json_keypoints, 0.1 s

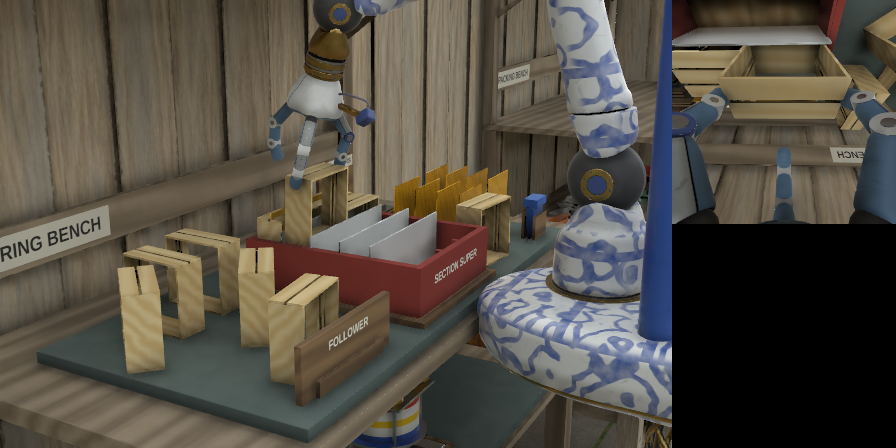R 493 164 1077, 31 -3 -95, 50 86 13, 104, tips 0 -68 146, 59 35 146, -38 22 146. Base. Camera -281 1339 1373, 50 -82 -27, -86 -51 -1
{"arm": {"points": [456.4, 167.8, 1191.0, 462.2, 111.0, 1068.6, 524.1, 217.2, 1085.1], "thumb": [0.0, -68.4, 146.0], "index": [58.7, 34.7, 145.7], "middle": [-37.6, 21.7, 146.3]}, "base": [0.0, 0.0, 0.000]}

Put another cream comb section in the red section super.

{"arm": {"points": [458.6, 167.6, 1186.1, 467.3, 117.1, 1064.7, 521.6, 210.1, 1078.5], "thumb": [-1.0, -56.3, 147.3], "index": [46.3, 19.1, 146.8], "middle": [-37.4, 21.4, 146.2]}, "base": [0.1, -0.1, 0.000]}
